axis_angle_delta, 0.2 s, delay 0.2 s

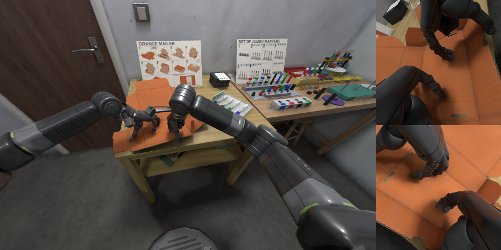R 518 -52 832, -28 -3 -96, 95 15 -28, 82, tips 15 1 125, 25 98 125, 6 99 125, -10 40 66, -21 39 60. L 568 67 819, -5 1 -100, -54 84 3, 96, tips 15 36 106, 21 -65 125, -3 -112 125, -16 -130 111, -36 -120 89. Base. Head -12 36. Camera 155 -17 1267, 68 -17 -71, -21 -98 3

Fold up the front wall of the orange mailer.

right position: 0.2 0.4 1.8; rotation: 0.21 -0.95 0.23 30.0; gripper: 8.2; thumb: 0.0 -0.2 0.0; index: -0.1 -0.2 0.0; middle: 0.1 -0.3 0.0; ring: 0.0 0.0 0.0; little: 0.0 0.0 0.0
left position: -0.4 0.3 -1.8; rotation: 0.68 0.73 0.05 4.4; thumb: 0.0 0.0 0.0; index: 0.0 0.0 0.0; middle: -0.2 0.1 0.1; ring: 0.0 0.0 0.0; little: 0.0 0.0 -0.1
base: 0.0 0.0 0.0
head: 0.1 0.0
